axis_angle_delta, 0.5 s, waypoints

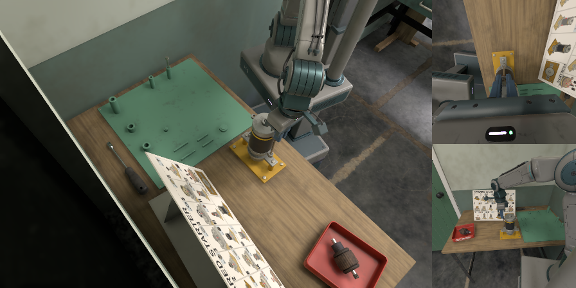R 335 375 193, 2 -3 -100, 97 23 1, 9. Camera 701 711 910, -24 -46 -86, -90 44 1

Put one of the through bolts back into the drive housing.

position: -0.1 0.0 -0.4; rotation: -0.97 -0.01 0.23 0.2; gripper: 0.0
